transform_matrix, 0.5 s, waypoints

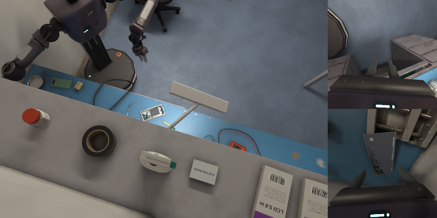R 231 -818 60, -12 -17 -98, 78 -62 1, 96. L 412 176 36, 39 -5 -92, 89 29 36, 30. Base. Camera 1109 -254 1459, -21 19 -96, 67 74 0
right matrix: 0.608 0.785 -0.121 0.231 0.767 -0.620 -0.169 -0.818 -0.208 0.010 -0.978 0.060; gripper: 0.096
left matrix: -0.249 0.886 0.391 0.412 0.956 0.290 -0.048 0.176 -0.156 0.362 -0.919 0.036; gripper: 0.030
base: 0.000 0.000 0.000

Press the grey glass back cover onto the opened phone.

right matrix: 0.607 0.785 -0.128 0.231 0.765 -0.620 -0.174 -0.819 -0.216 0.008 -0.976 0.023
left matrix: -0.249 0.886 0.391 0.412 0.956 0.290 -0.049 0.176 -0.157 0.361 -0.919 0.036
